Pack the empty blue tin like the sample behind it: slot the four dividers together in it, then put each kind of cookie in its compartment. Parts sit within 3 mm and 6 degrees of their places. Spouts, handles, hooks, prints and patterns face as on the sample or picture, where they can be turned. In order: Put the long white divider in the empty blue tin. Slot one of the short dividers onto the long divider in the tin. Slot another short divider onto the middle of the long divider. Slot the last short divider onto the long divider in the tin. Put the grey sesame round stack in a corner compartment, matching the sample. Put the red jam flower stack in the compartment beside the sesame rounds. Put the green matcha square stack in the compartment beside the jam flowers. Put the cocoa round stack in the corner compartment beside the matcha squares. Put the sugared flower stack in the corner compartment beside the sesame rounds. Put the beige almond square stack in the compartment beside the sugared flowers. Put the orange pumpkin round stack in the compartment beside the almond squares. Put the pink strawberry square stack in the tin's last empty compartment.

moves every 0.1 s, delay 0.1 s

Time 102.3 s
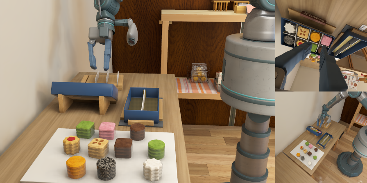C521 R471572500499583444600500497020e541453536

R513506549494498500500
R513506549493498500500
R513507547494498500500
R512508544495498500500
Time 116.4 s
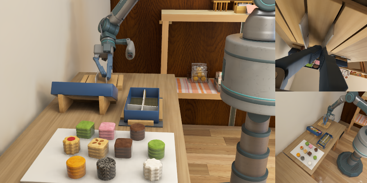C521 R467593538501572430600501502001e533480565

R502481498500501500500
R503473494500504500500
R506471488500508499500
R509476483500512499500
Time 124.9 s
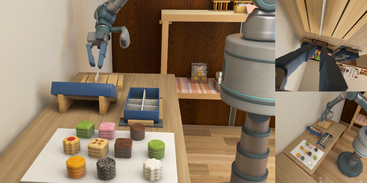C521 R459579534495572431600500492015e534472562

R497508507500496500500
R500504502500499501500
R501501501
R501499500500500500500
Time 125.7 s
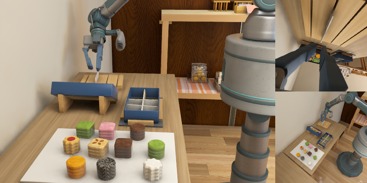C521 R457583537501572431600500501015e532481564

R501510501
R500516501
R499517500
R500516500
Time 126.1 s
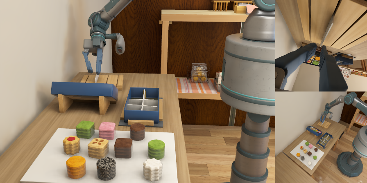C521 R457588538501572431600500501015e531485564

R501511500
R501506500
R501500500500500501500
hold
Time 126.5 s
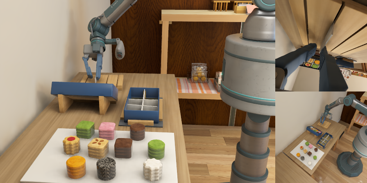C521 R456593537501572431600500501015e530489564

R502498501500500500485
hold
R501499500
hold
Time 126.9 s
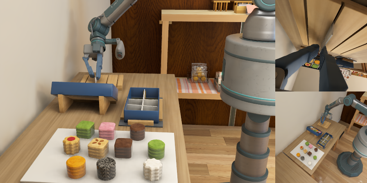C521 R456593538501572430600500501002e530489564

hold
hold
R501497500
R501492500
R502485500
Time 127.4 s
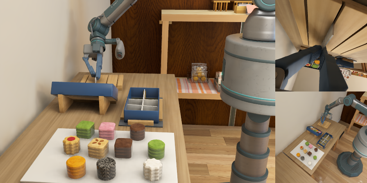C521 R456593537501572430600500502001e530489564

R504477497500503501500
R507472494500506500500
R510474489500510500500
R513481485500513500500
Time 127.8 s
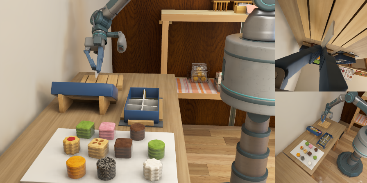C521 R458584536496572431600500495001e532480563

R514487483500515500500
R515491484500516499500
R516494483500517499500
R516496482499518500500
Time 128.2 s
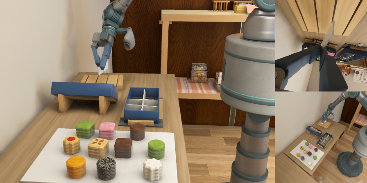C521 R463579528481572433596500472001e538463559

R517497481500519500500
R518498481500519500500
R518498480500519500500
R518498481499519500500
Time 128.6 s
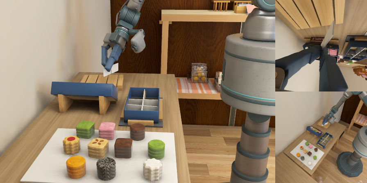C521 R470579520463572441585500447001e543452552

R517498482499519500500
R517498482500519500500
R518498482500519499500
R518499482500520499500
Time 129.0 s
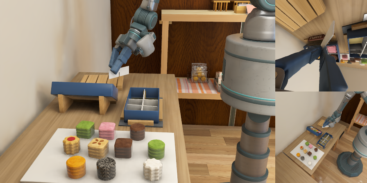C521 R477578512448572453566499425001e547445543

R518499482499520500500
R518499482499520501500
R518498483500520500500
R518499484500519500500
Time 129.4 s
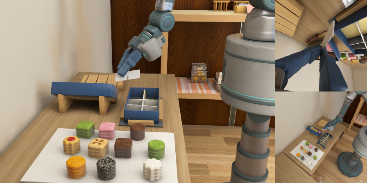C521 R484579504437572470542498409001e550441530

R517499484500518500500
R516499486500518500500
R515500487500516500500
R515500488500515501500
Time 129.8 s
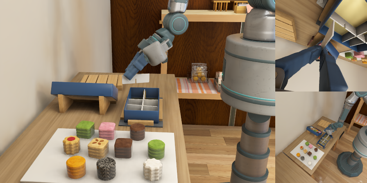C521 R490579498432572485520498402001e555440515

R514502488500514501500
R513503489500513500500
R510504492500510500500
R507504495500506500500
